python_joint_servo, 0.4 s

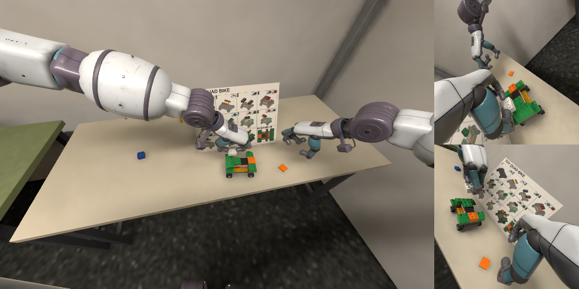R joints 130 74 -119 122 77 -37 11, 619 -273 129, 1 0 -100, 74 67 0, 26, tips 24 26 133, 25 90 135, 9 54 93. L joints 130 40 -118 125 68 -33 11, 579 -14 135, 17 4 -98, -17 99 1, 13, tips 24 -34 133, 26 -80 135, 9 -55 79. Torso joints 420. Base. Head 6 51. Camera 218 8 607, 63 7 -77, 11 -99 0
right.servo_j([2.277, 1.284, -2.069, 2.136, 1.335, -0.644, 0.186])
right.gripper.move(0.026)
right.move_thumb(0.024, 0.026, 0.133)
right.move_index(0.025, 0.090, 0.135)
right.move_middle(0.009, 0.054, 0.093)
left.servo_j([2.276, 0.704, -2.057, 2.174, 1.195, -0.574, 0.187])
left.gripper.move(0.013)
left.move_thumb(0.024, -0.034, 0.133)
left.move_index(0.026, -0.080, 0.135)
left.move_middle(0.009, -0.055, 0.079)
torso.move(0.420)
base.move(0.000, 0.000, 0.000)
head.move(0.109, 0.885)

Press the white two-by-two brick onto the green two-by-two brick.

right.servo_j([2.273, 1.284, -2.068, 2.136, 1.333, -0.642, 0.186])
right.move_middle(0.009, 0.054, 0.092)
left.servo_j([2.181, 0.643, -2.035, 2.145, 1.072, -0.582, 0.252])
left.gripper.move(0.000)
left.move_thumb(0.025, -0.047, 0.128)
left.move_index(0.028, -0.066, 0.129)
